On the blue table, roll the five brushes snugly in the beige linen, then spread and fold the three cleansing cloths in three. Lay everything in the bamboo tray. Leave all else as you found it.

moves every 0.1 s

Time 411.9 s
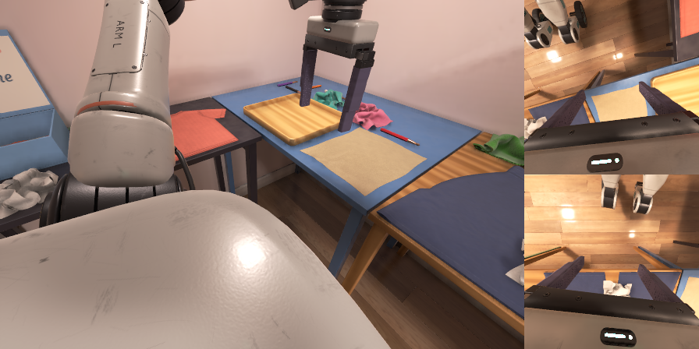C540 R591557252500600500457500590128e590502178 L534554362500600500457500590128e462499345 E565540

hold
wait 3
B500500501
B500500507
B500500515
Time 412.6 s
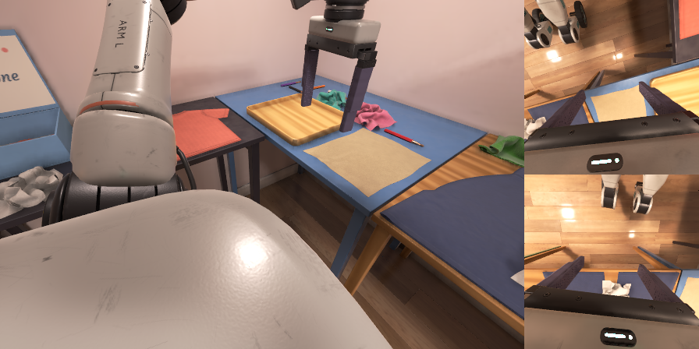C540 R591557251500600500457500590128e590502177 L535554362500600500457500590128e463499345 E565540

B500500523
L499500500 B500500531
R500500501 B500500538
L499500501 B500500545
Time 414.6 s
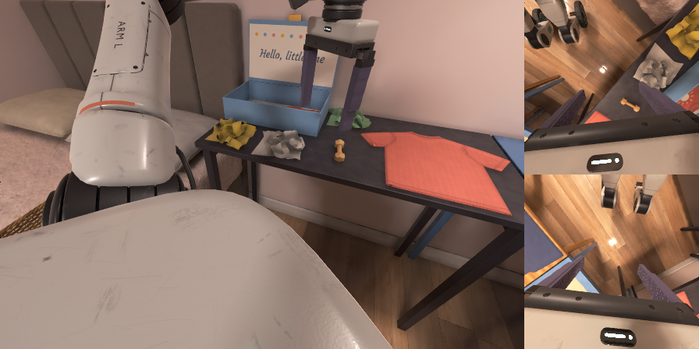C540 R591557252500600500457500590128e589502175 L534554362500600500457500590128e465499346 E565540

B500500560
B500500553
R500500499 B500500546
L501500500 B500500540
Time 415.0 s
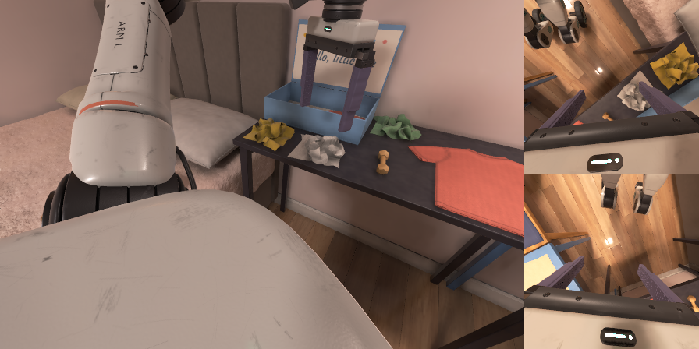C540 R591557252500600500457500590128e589502176 L534554362500600500457500590128e464499346 E565540

B500500533
B500500525
R501500499 L501500499 B500500517
B500500509
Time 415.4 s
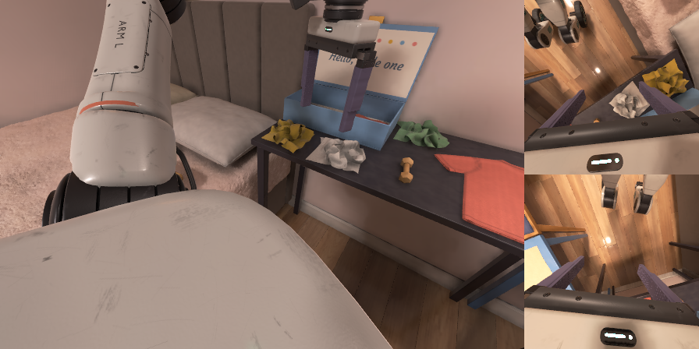C540 R591557251500600500457500590128e590502177 L535554362500600500457500590128e463499345 E565540

B502500502
B510500499
L501500500 B521500500
B532500500
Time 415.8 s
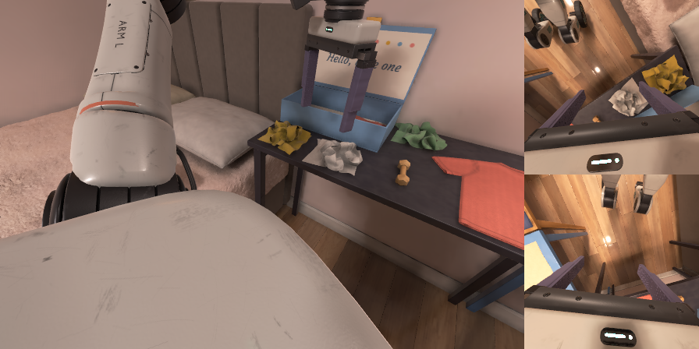C540 R591557251500600500457500590128e588502177 L535554362500600500457500590128e461499344 E565540

B541500500
B549500500
B556500501
B561500500
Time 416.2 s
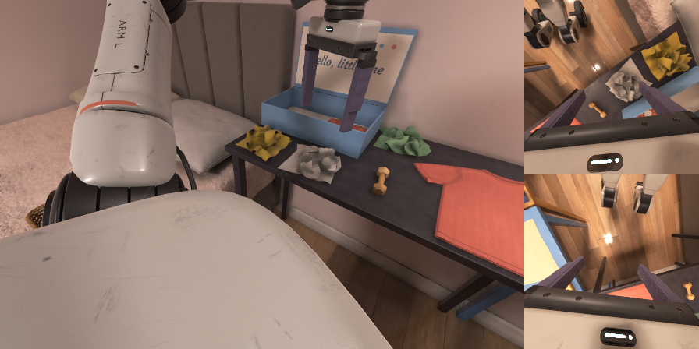C540 R591557251500600500457500590128e587502176 L535554362500600500457500590128e459499344 E565540

B564500500
B565500500
B564500500
B561500500
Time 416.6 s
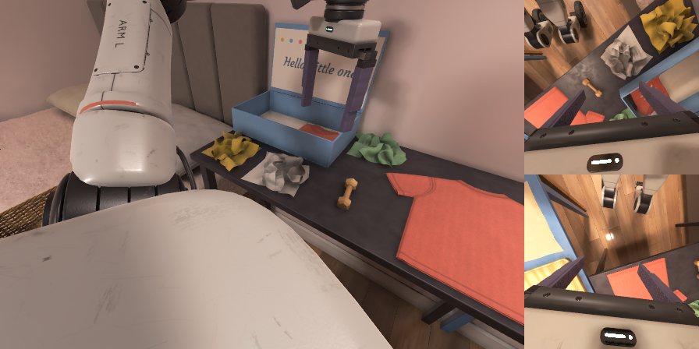C540 R591557251500600500457500590128e587502176 L535554362500600500457500590128e459499344 E565540

B557500500
B551500500
B544500500
B535500500
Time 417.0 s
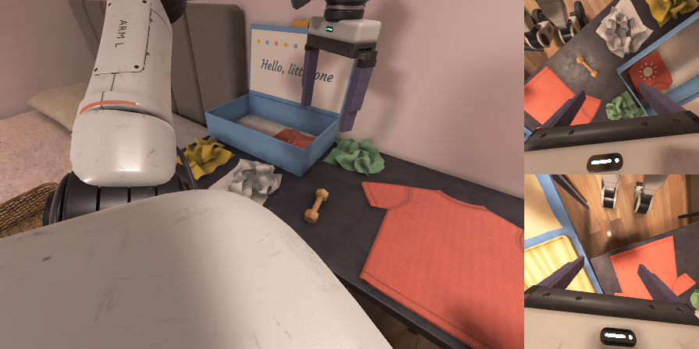C540 R591558251500600500457500590128e588502177 L535554362500600500457500590128e460499344 E565540

B525500500
B515500500
B506500499
B502500494
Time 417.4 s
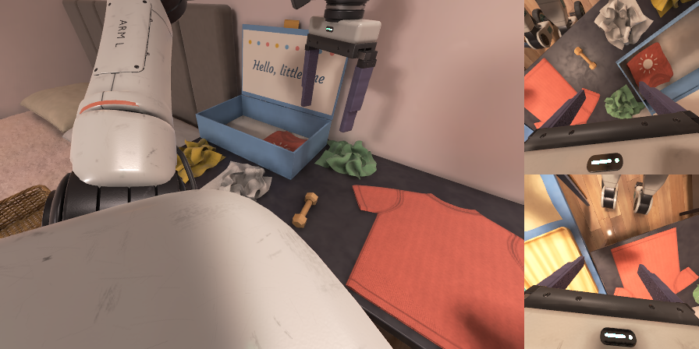C540 R591557251500600500457500590128e590502178 L535554362500600500457500590128e462499345 E565540

B502500484
B505500473
R501500499 B508500463
L501500500 B511500455
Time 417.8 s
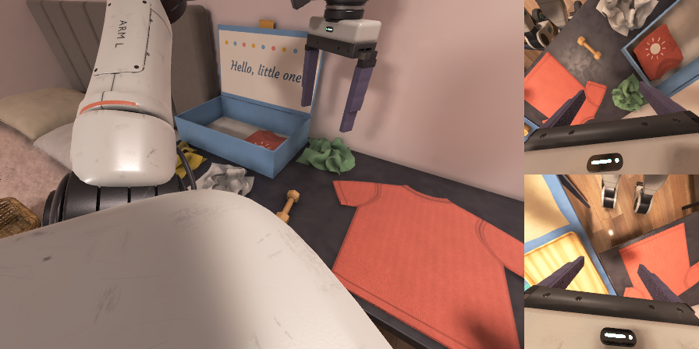C540 R591557251500600500457500590128e590502179 L535554362500600500457500590128e460499344 E565540

B512499447
L502500499 B513499439
R500500499 B514499433
B515499429
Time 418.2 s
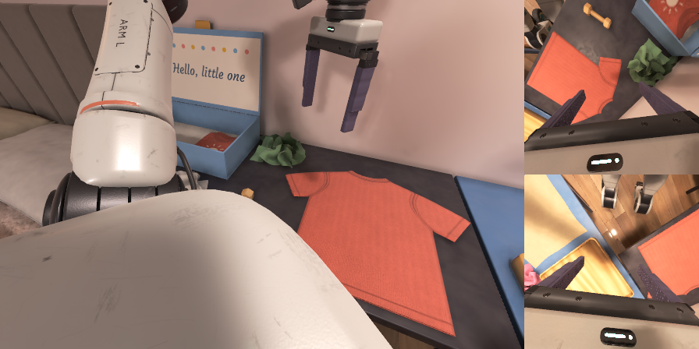C540 R591557251500600500457500590128e590502180 L535554362500600500457500590128e459498344 E565540

B516499426
B517499423
B517499422
B516499422
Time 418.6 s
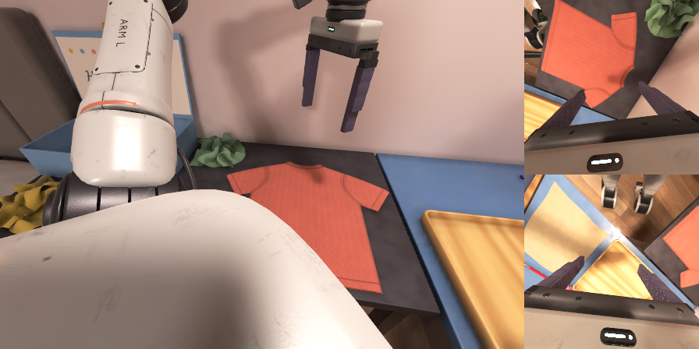C540 R591557251500600500457500590128e590502180 L535554362500600500457500590128e458498344 E565540

B515499424
B515499428
B515499433
B513499438
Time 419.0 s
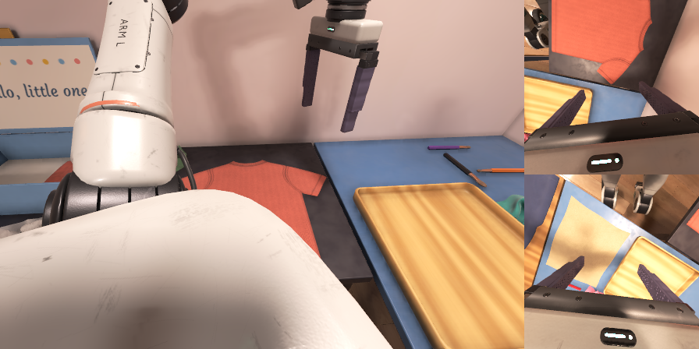C540 R591557251500600500457500590128e590502179 L535554362500600500457500590128e459498344 E565540

B511499445
B510500453
L499500501 B508500462
R500500501 B506500471
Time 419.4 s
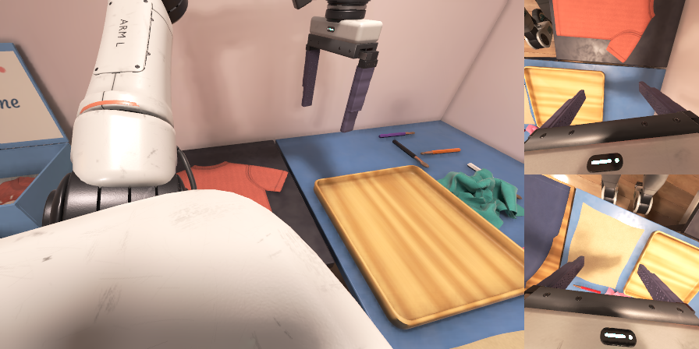C540 R591557251500600500457500590128e590502178 L535554362500600500457500590128e461498344 E565540

B504500480
L499500500 B502500490
R500500501
B500500499
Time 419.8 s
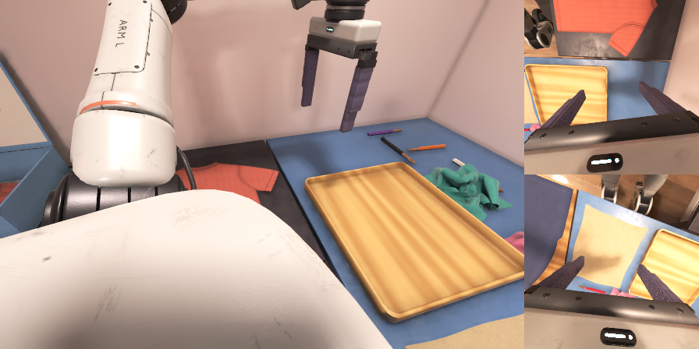C540 R591557251500600500457500590128e590502177 L535554362500600500457500590128e463499345 E565540

B501500497
L500500500 B502500495
B502500494
B501500493
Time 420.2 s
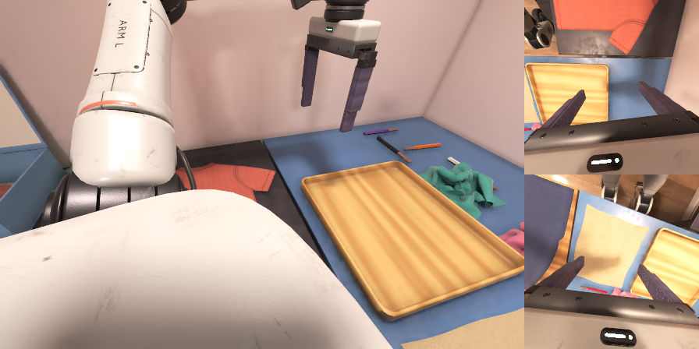C540 R591557251500600500457500590128e590502178 L535554362500600500457500590128e462499345 E565540

B501500491
B502500490
B503500489
B503500487
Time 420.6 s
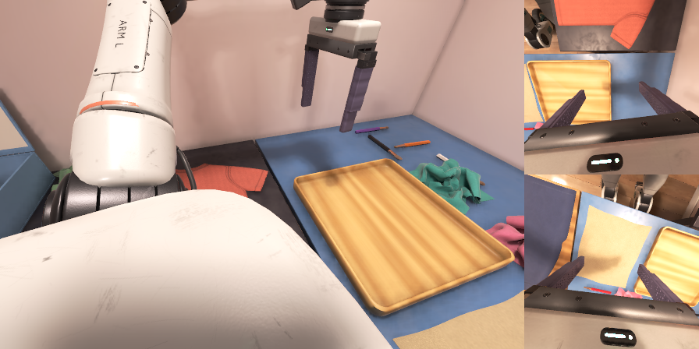C540 R591557251500600500457500590128e590502178 L535554362500600500457500590128e462499345 E565540

B503500486
B503500486
B503500485
B503500484
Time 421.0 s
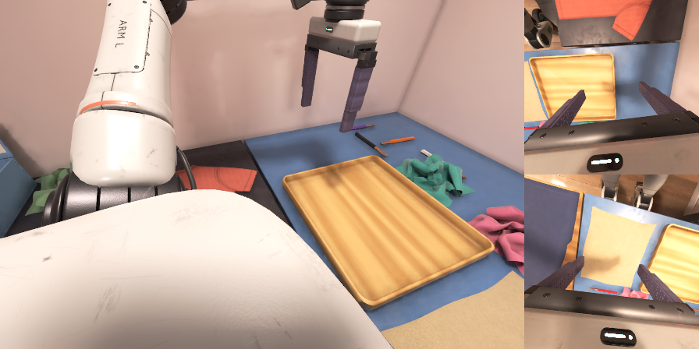C540 R591557251500600500457500590128e590502178 L535554362500600500457500590128e461499345 E565540

B504500484
B504500483
B504500483
B503500483
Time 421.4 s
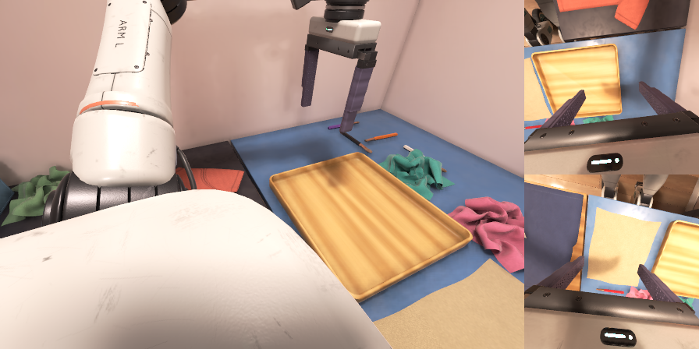C540 R591557251500600500457500590128e590502178 L535554362500600500457500590128e461499345 E565540

B503500483
B504500483
B504500483
B503500483
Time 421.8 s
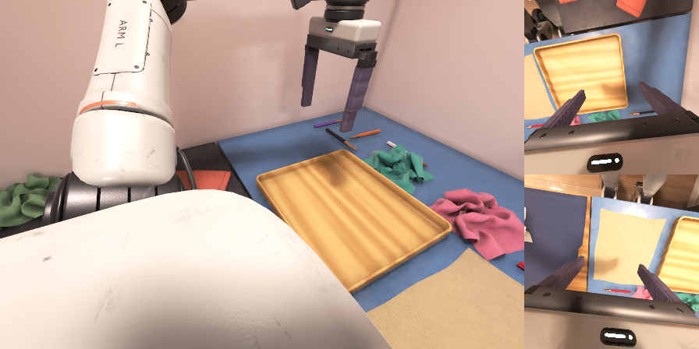C540 R591557251500600500457500590128e590502178 L535554362500600500457500590128e461499345 E565540

B503500484
B503500485
B503500485
B503500486
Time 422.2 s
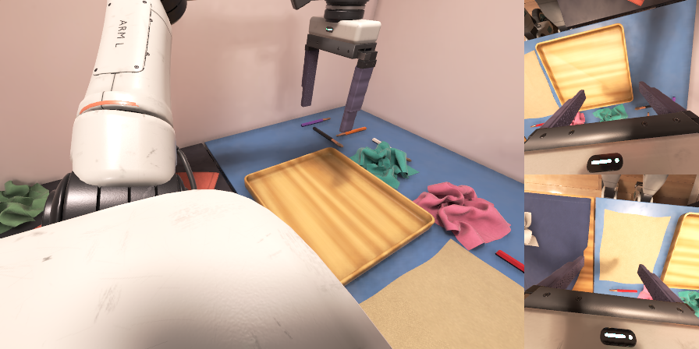C540 R591557251500600500457500590128e590502178 L535554362500600500457500590128e462499345 E565540

B503499487
B503499488
B502500490
B502501491
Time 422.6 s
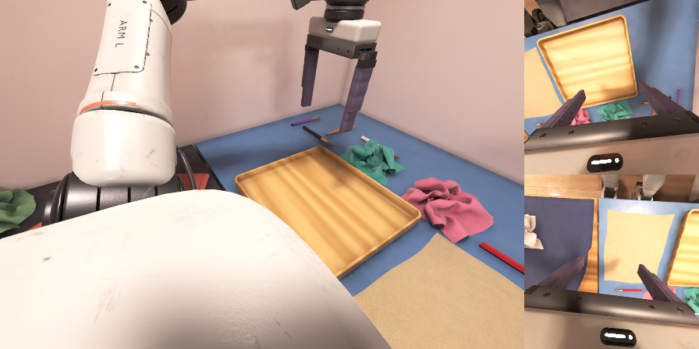C540 R591557251500600500457500590128e590502178 L535554362500600500457500590128e462499345 E565540

B502500492
B502500493
B501500495
B500500496
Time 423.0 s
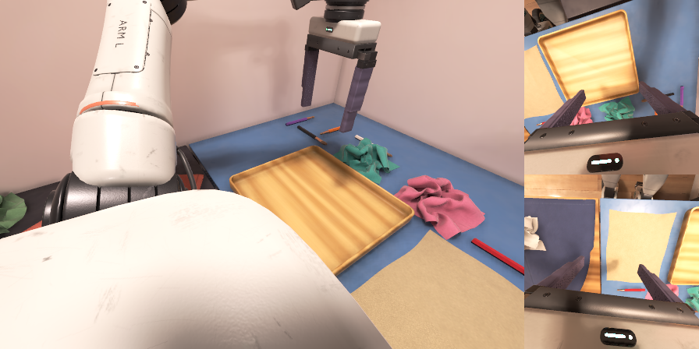C540 R591557251500600500457500590128e590502177 L535554362500600500457500590128e462499345 E565540

hold
hold
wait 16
E497501
E479502
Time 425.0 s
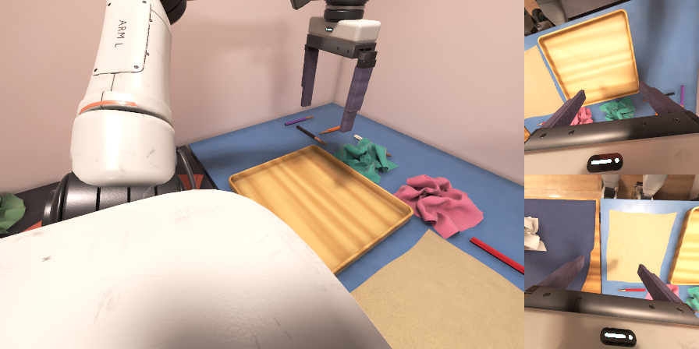C540 R591557252500600500457500590128e590502178 L534554362500600500457500590128e462499345 E565540

E448503
E417505
E398506
E400506
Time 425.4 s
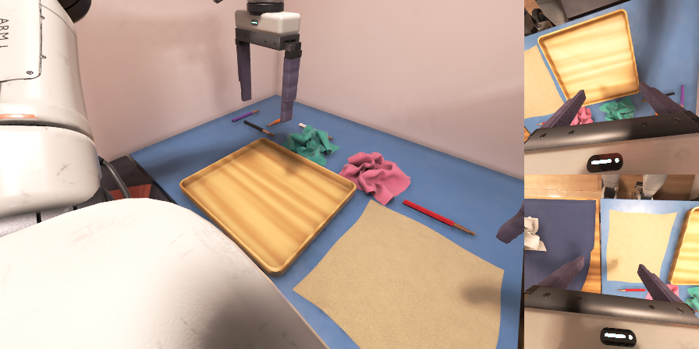C541 R580557277500600500433500574128e601502206 L494554366500600500432500574128e430498329 E548541

E421505
hold
hold
hold
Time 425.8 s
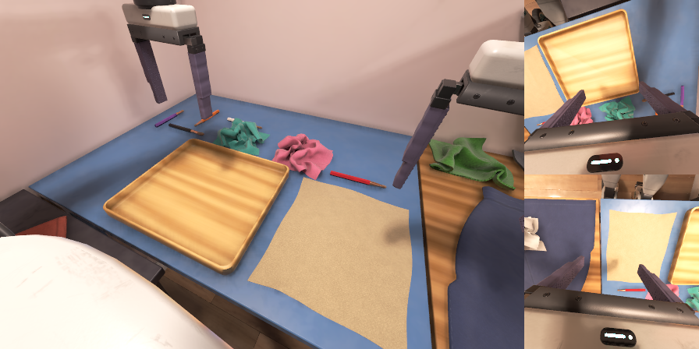C542 R564556296500600500415500553128e603502233 L457553359500600500415500553128e405498306 E532542

hold
hold
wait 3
L498500501
L495499503501499500500
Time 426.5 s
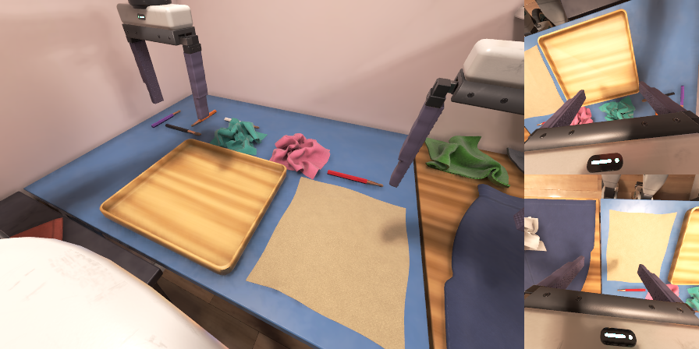C542 R564556297500600500415500553128e603502234 L456553359500600500415500553128e405498305 E532542

L492498505502497499500
L488498506503496498500e492501494
L485498508503495498500e490501492
L482498509504495498500e489503492
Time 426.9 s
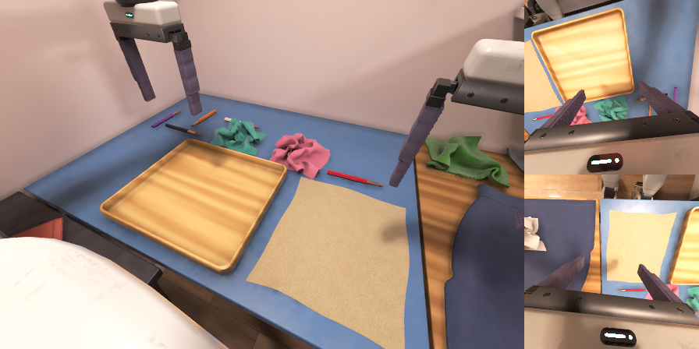C542 R564557297500600500415500553128e603502234 L451552362502600504412500548128e401499303 E532542

L478499510504494498500e487505490
L475499511505493498500e485506489
L473500512505492497500e484508489
L471502512505492496500e483511489
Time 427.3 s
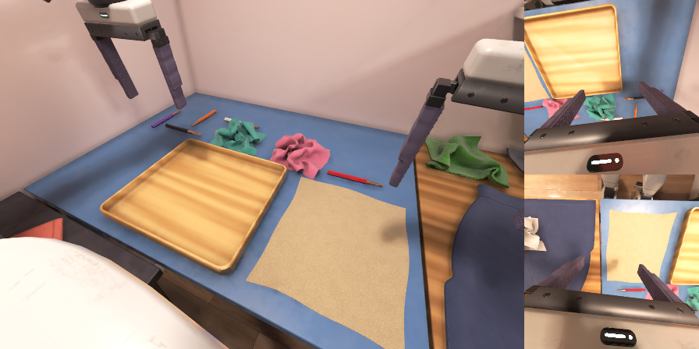C542 R564556297500600500415500553128e603502234 L440552367506599512408501538128e395502299 E532542

L471504513505492496500e483513489
L471506513505492496500e484514489
L471509512505493496500e484517490
L473512512505493496500e484520491
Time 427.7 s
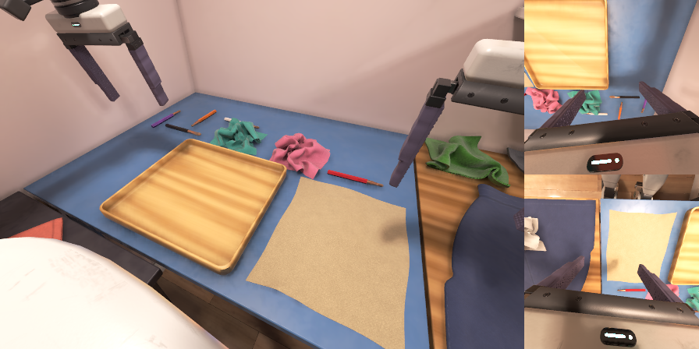C542 R564556297500600500415500553128e603502234 L427555372511597520404505527128e387509294 E532542

L477515512505493495500e486521493
L481517513504494495500
L485519514504495496500
L490521514504496496500e492525500
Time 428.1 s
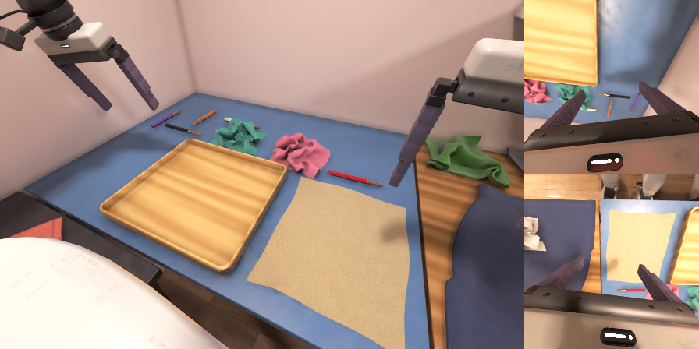C542 R564556297500600500415500553128e603502234 L419562378517595528402512519128e382518291 E532542

L495521515504498496500e494527502
L501520516504499496500e497524504
L507519517504500497500e500523507
L513517518505501497500e502521510
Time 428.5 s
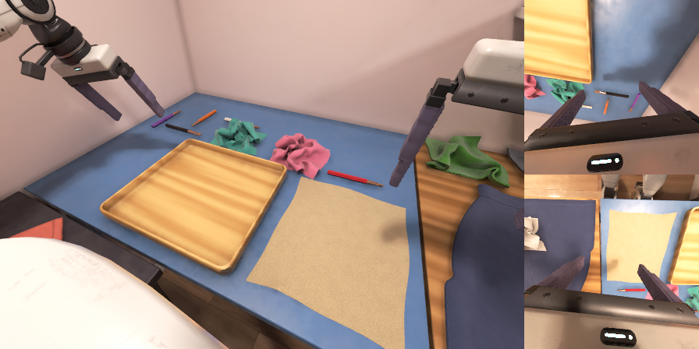C542 R564556297500600500415500553128e603502234 L419571385522591534403517518128e380530294 E532542

L517515519505501498500e504519512
L521511520505502499500e507517514
L523508520505504499500
L525504519506504500500
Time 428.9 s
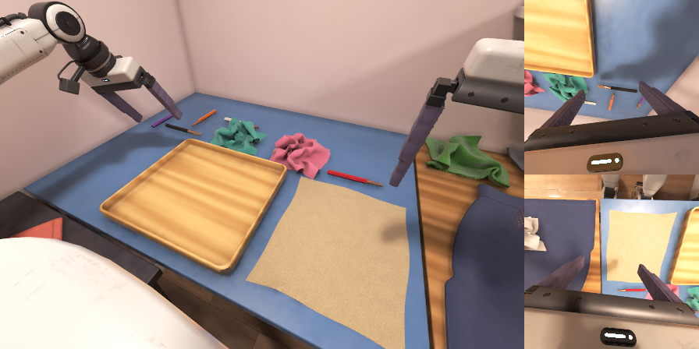C542 R564556297500600500415500553128e603502234 L428576394526588539404518523128e383538300 E532542

Re500500500 L526500519507504501500e510506513
L527496518507504501500e510502513
L528492519508505501500e511500514
Re500499500 L527492517507505502500e511499513
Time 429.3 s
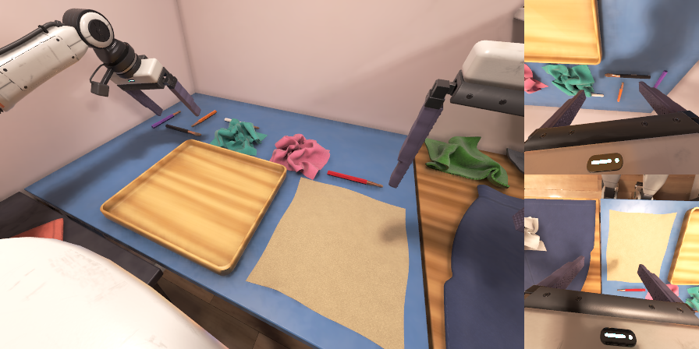C542 R564557297500600500415500553128e603502234 L439576402528584547406514531128e388541306 E532542

L523491515507504502500e510498512
Re499500500 L521488514507504502500e509497510
L519488511506504502500e509496509
Re499500500 L516487510506503502500e508495507
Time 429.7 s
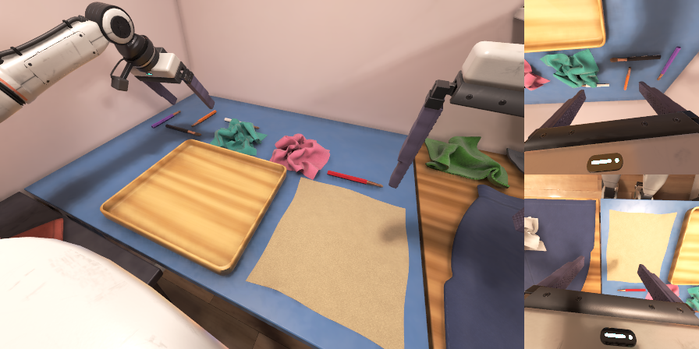C542 R564557297500600500415500553128e603502234 L449571408528580553408507538128e393539311 E532542

L513489508505502502500e507495506
L511490507505502502500e505496504
L509492506504502502500e504496503
L507494504e503497502
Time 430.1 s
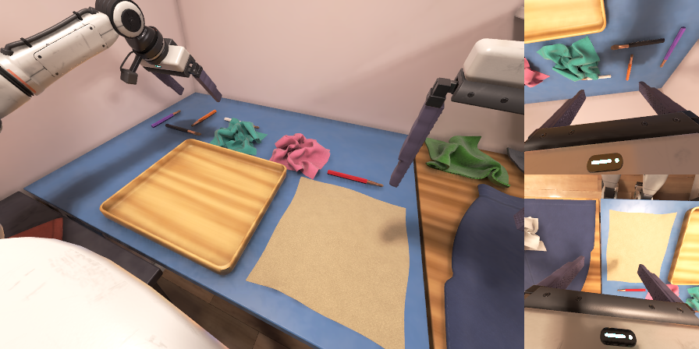C542 R564556297500600500415500553128e603501234 L454566411527577557409501541128e395536313 E532542

L504496502501501500500
L501498501501500500500
hold
L500500500
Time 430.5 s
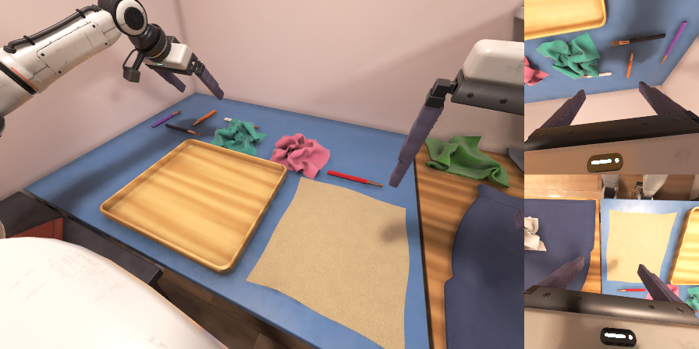C542 R564557297500600500415500553128e603501234 L455565412527577558409500542128e396536314 E532542

hold
L500500500500500500495
L499503503
L497506508500501500470
L495511515
L493516522499501501460
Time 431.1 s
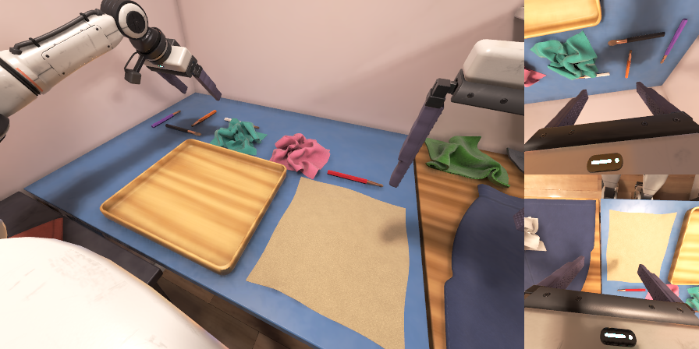C542 R564557297500600500415500553128e603501234 L454568415527577558409500542105e397537315 E532542

L492520526499502501469
L490522529499502501463
L490521530
L491522529500501500483
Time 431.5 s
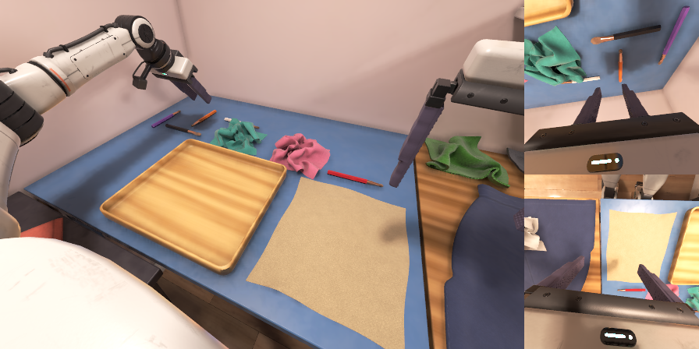C542 R564557297500600500415500553128e603501234 L450577428528578556411500545050e405538321 E532542

L491521526500501500500
L493520521500501501500
L496519515
L498518509
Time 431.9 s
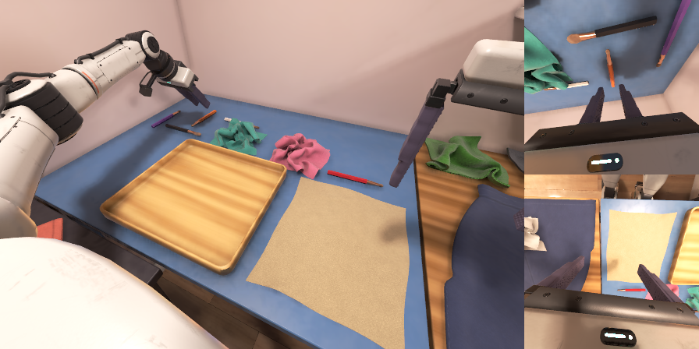C542 R564557297500600500415500553128e603501234 L447586437529579554412500547037e416541326 E532542

L499518505
L500518502500500500500
L501517502
L501515502
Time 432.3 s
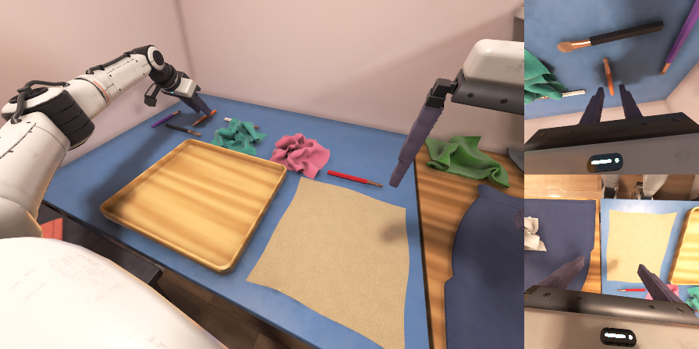C542 R564557297500600500415500553128e603501234 L447594439529579554412500547037e418544327 E532542

L501513501
L500509501
L500505500
L500502500
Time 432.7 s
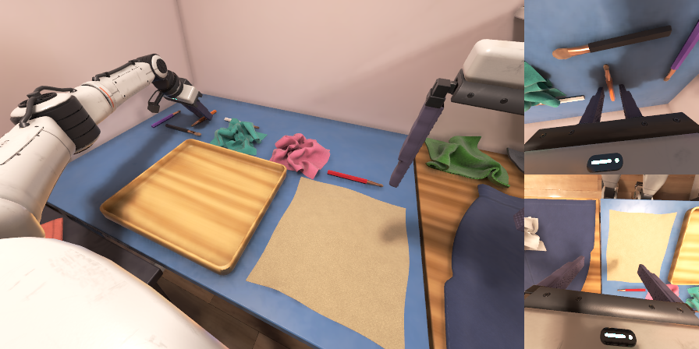C542 R564557297500600500415500553128e603501234 L447598439529579555412500547037e419546328 E532542

hold
hold
L500501500500500500496
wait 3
L500501500500500500496
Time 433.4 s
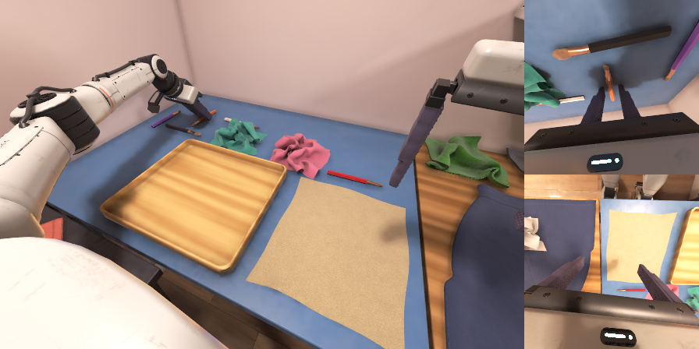C542 R564557297500600500415500553128e603501234 L447598439529579555412500547033e419546328 E532542

hold
L501501500500500500496
hold
L501501500499500500496
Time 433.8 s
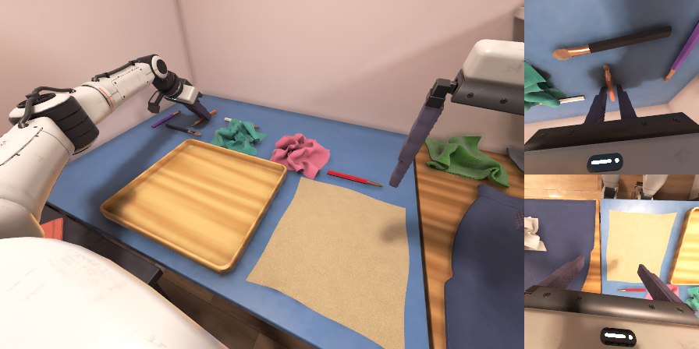C542 R564557297500600500415500553128e603501234 L447598439529578555412500547025e418546327 E532542

hold
L500501500500500500496
hold
L500501500500500500496
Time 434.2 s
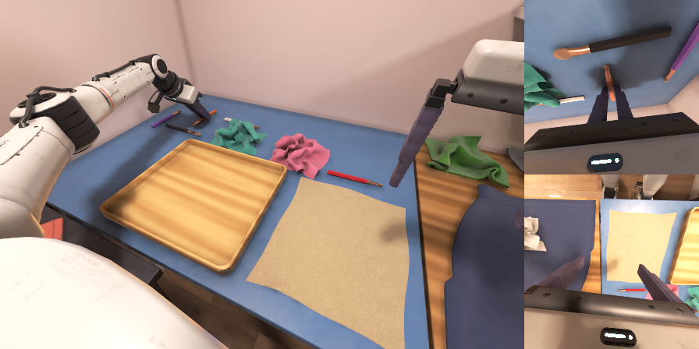C542 R564557297500600500415500553128e603501234 L447598439529579555411500546017e419546328 E532542

hold
L501501501500500500497
hold
L500501500500500500497
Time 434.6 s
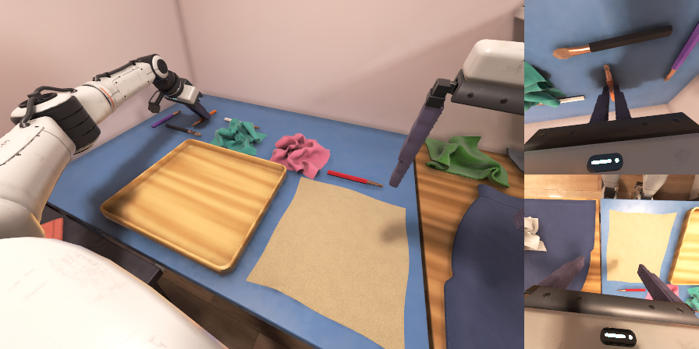C542 R564557297500600500415500553128e603501234 L447599439529579555411500546012e419546328 E532542

hold
L500501500500500500497
hold
hold
L500496498
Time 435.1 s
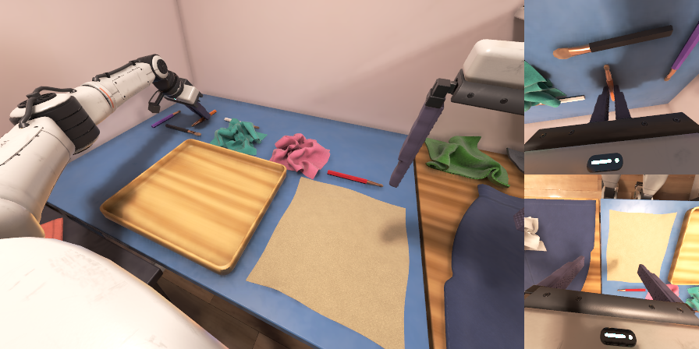C542 R564557297500600500415500553128e603501234 L447598439529579555411500547012e418546328 E532542

L500489496e492492498
L500480494
L501475492
L502472490
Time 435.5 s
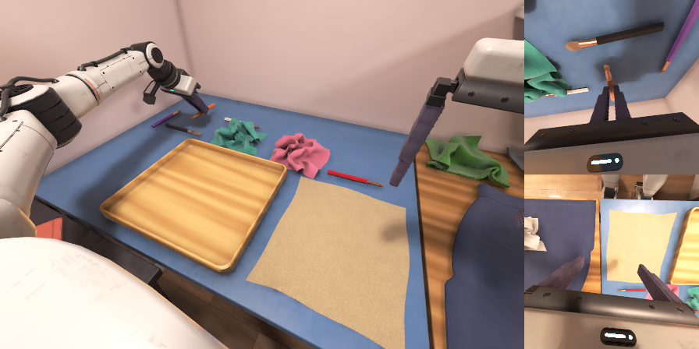C542 R564556297500600500415500553128e603501234 L447589436528579555411500546012e414542326 E532542

L503471488500501500500
L507473484500503500500
L512478480499506500500
L520486474499509500500
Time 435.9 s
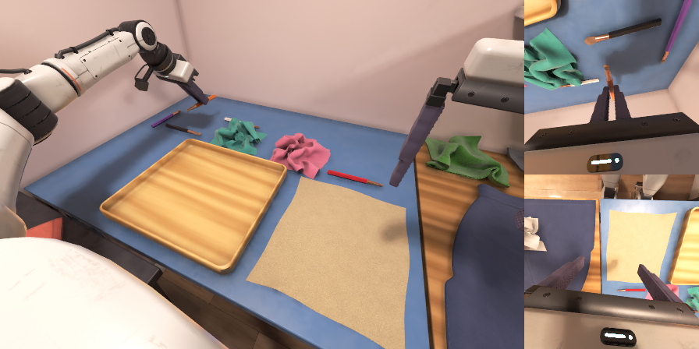C542 R564556297500600500415500553128e603501234 L452578428532579553415500552012e408538322 E532542

L527492468500512500500
L530496463500515500500
L532497461499516499500e487498489
L534498461499516499500
